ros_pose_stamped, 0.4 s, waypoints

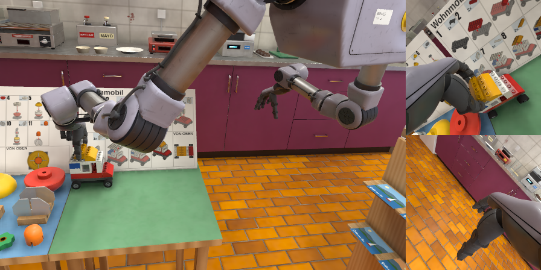R 491 -317 148, 0 0 -100, 100 0 0, 96, tips 15 -12 123, 26 105 124, 5 106 125, -16 106 122, -40 102 103. L 501 463 120, 0 0 -100, -94 33 0, 57, tips 16 -12 125, 24 -84 125, 5 -84 125, -12 -43 55, -28 -40 51. Base. Camera -393 584 597, 76 -49 -43, -52 -85 7
right_pose: {position: {x: 0.4909, y: -0.3173, z: 0.1483}, orientation: {x: 0.707, y: 0.707, z: 0.000, w: 0.000}}
right_gripper: {position: 0.0960}
right_thumb: {thumb_x: 0.0150, thumb_y: -0.0120, thumb_z: 0.1231}
right_index: {index_x: 0.0259, index_y: 0.1054, index_z: 0.1244}
right_middle: {middle_x: 0.0050, middle_y: 0.1063, middle_z: 0.1253}
right_ring: {ring_x: -0.0161, ring_y: 0.1062, ring_z: 0.1217}
right_little: {little_x: -0.0397, little_y: 0.1020, little_z: 0.1032}
left_pose: {position: {x: 0.5014, y: 0.4629, z: 0.1199}, orientation: {x: -0.578, y: 0.816, z: -0.001, w: 0.001}}
left_gripper: {position: 0.0572}
left_thumb: {thumb_x: 0.0162, thumb_y: -0.0119, thumb_z: 0.1246}
left_index: {index_x: 0.0239, index_y: -0.0841, index_z: 0.1254}
left_middle: {middle_x: 0.0050, middle_y: -0.0840, middle_z: 0.1253}
left_ring: {ring_x: -0.0118, ring_y: -0.0428, ring_z: 0.0555}
left_little: {little_x: -0.0277, little_y: -0.0400, little_z: 0.0510}
base: {forward: 0.0000, left: 0.0000, turn_left: 0.000}

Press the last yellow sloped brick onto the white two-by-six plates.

right_pose: {position: {x: 0.4906, y: -0.3170, z: 0.1481}, orientation: {x: 0.707, y: 0.707, z: 0.000, w: 0.000}}
left_pose: {position: {x: 0.5011, y: 0.4615, z: 0.1166}, orientation: {x: -0.578, y: 0.816, z: 0.002, w: -0.002}}
left_gripper: {position: 0.0423}
left_thumb: {thumb_x: 0.0192, thumb_y: -0.0529, thumb_z: 0.1126}
left_index: {index_x: 0.0219, index_y: -0.0628, index_z: 0.1224}
left_middle: {middle_x: 0.0050, middle_y: -0.0626, middle_z: 0.1203}
left_ring: {ring_x: -0.0116, ring_y: -0.0424, ring_z: 0.0558}
left_little: {little_x: -0.0275, little_y: -0.0400, little_z: 0.0510}
